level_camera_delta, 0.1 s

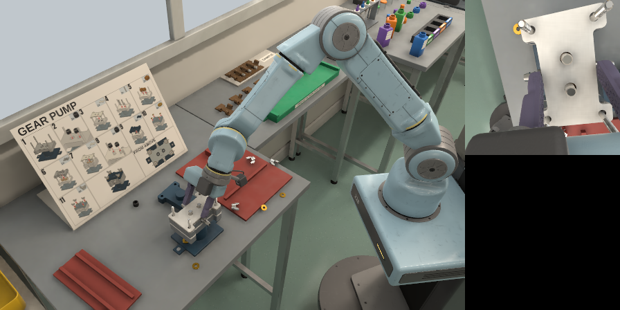R -70 773 632, -33 87 -38, -76 -1 65, 51. Base. Camera 884, 0 68 73, 100 0 0

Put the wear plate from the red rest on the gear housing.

R500504500500500500491 B500500500
